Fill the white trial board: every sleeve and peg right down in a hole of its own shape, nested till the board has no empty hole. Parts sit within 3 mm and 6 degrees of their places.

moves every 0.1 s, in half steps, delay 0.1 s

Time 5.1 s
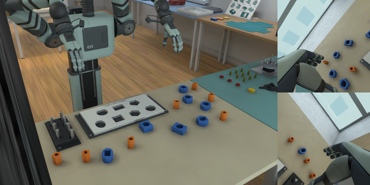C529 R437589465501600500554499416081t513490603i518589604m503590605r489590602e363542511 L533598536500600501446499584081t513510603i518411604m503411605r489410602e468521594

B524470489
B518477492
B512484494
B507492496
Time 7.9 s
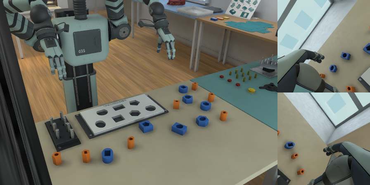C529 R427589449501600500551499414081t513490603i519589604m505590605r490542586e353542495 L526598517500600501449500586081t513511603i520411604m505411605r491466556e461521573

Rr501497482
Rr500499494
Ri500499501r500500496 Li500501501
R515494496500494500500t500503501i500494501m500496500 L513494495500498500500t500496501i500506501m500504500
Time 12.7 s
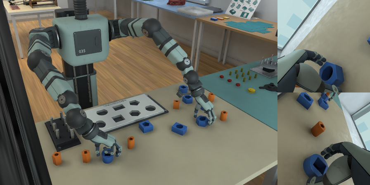C529 R469664427501600499600499506059t512504605i520575606m505575605r492534556e400590475 L571666487500600500428500569066t513500605i519422605m505421605r492466556e511573541

Rt500510500i500490500m500490500
Rt500510500i500489500m500489500
Rt500510500i500490500m500490500
Rt500505499i500498499m500498499
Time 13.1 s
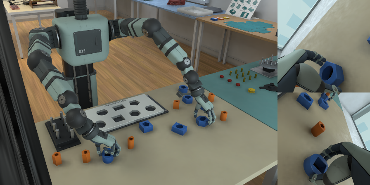C529 R469664427501600499600499506040t513512605i520565606m505564605r492534556e400590475 L571666487500600500428500569066t513500605i519422605m505421605r492466556e511573541

Rt502520496i499493498m500493497r500500498
Rt503533490i498486496m500487495
Rt503536488i498483496m499484494r500500497
R497494503t503536487i498479495m499481494
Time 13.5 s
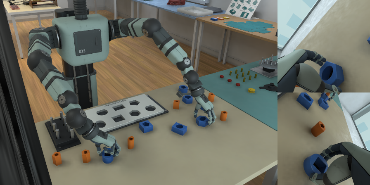C529 R469664427501600500600499506037t513514605i520564605m505564605r492534554e400590475 L571666487500600500428500569066t513500605i519422605m505421605r492466556e511573541

R497482503r500500498
R497468507500498500500r500500498
R491458525497492501500r500500498
R486456546496486500500
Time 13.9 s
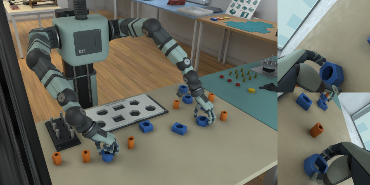C529 R468661427501600500600499506037t513514605i520563605m504563605r492534551e399588475 L571666487500600500428500569066t513500605i519422605m505421605r492466556e511573541

R476466573496480500500r500500498
R470480592495476498500e437462494
R467490602495474498500
R468496604495472498500r500501498
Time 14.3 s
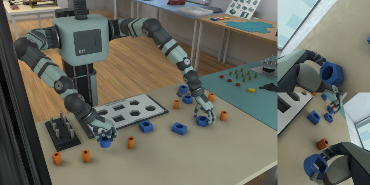C529 R465655441502600496598499519037t513514605i520563605m504563605r492534549e388577473 L571666487500600500428500569066t513500605i519422605m505421605r492466556e511573541

R468498604494472499500
R469500602495472498500
R473500595496476498500
R475504585496478498500t503536487r500501499 L499498502
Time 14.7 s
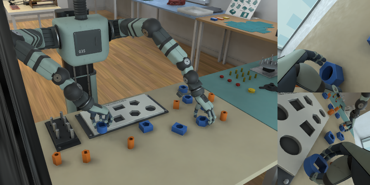C529 R459654462505600491592499538037t513514605i520563605m504563605r492535547e377570474 L571666487500600500428500569066t513500605i519422605m505421605r492466556e511573541

R480508563496482498500
R485512544498488499500e495510498
R492508523500494500500
hold
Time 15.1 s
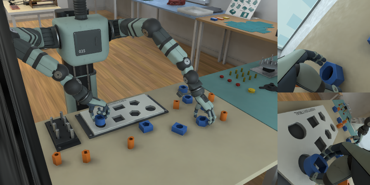C529 R455656476507599489587500550037t513514605i520563605m504563605r492536546e374569475 L571666487500600500428500569066t513500605i519422605m505421605r492466556e511573541

hold
hold
R501504503501498498500
R503510503499496497500
R503512503
